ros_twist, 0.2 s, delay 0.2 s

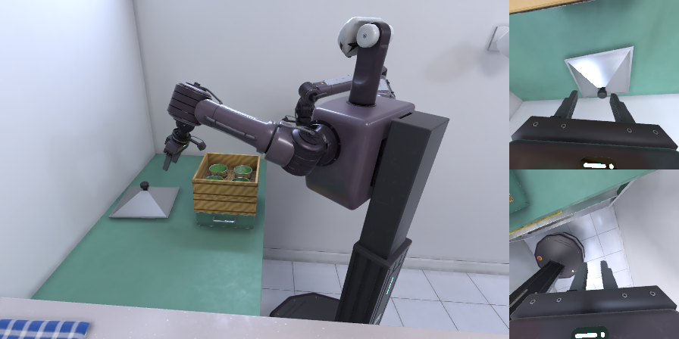R 413 -224 170, 1 0 -100, 49 -87 0, 24. L 641 310 193, 36 23 -90, -53 85 0, 60. Base. Camera -313 749 715, 64 -61 -47, -67 -74 3

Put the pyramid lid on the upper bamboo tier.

right_twist: {linear: {x: 0.000, y: 0.000, z: 0.000}, angular: {x: 0.00, y: 0.00, z: 0.00}}
right_gripper: {position: 0.024}
left_twist: {linear: {x: 0.131, y: 0.149, z: -0.100}, angular: {x: -0.02, y: -0.02, z: -0.14}}
left_gripper: {position: 0.060}
cmd_vel: {linear: {x: 0.000, y: 0.000}, angular: {z: 0.00}}
